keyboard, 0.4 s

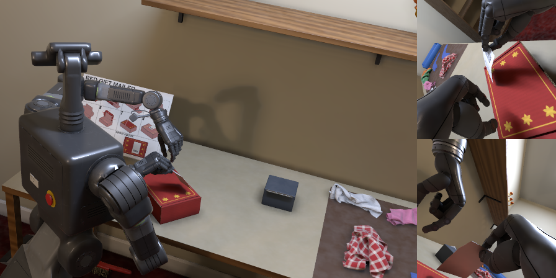R -23 938 1459, 84 46 29, 40 -88 24, 0, tips 15 41 123, 17 51 125, 6 45 63, -10 42 56, -22 42 51. L -36 968 1592, 11 99 10, -67 0 74, 14, tips 15 -26 125, 15 -67 126, 6 -43 74, -10 -40 66, -21 -40 60. Base. Camera 1114, 6 48 87, 99 -12 0

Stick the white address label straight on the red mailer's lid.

R> a17 f8 w23 L> a2 f1
